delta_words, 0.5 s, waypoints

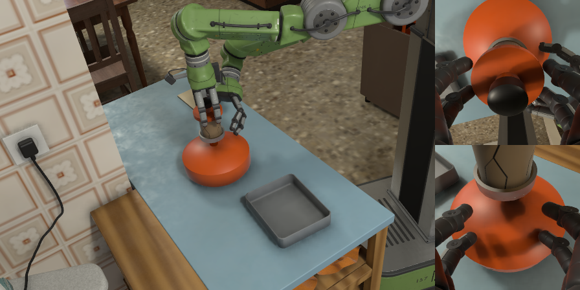R -109 799 1074, -27 54 -79, -94 1 33, 75, tips 18 -45 147, 18 45 147, -18 45 147, -18 -46 147. L -127 698 1018, 0 100 0, -20 0 98, 76, tips 19 46 147, 18 -46 147, -18 -46 147, -18 46 147. Base. Camera 900, -9 62 78, 99 14 0

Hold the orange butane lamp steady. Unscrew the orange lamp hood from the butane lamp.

R right 1 down 4 near 2 tipaway 0 open 1t500499500i500501500m500500500r500501500 L left 1 up 1 cw 30 open 1t500500500i500500500m500499500r500501500 B500500500
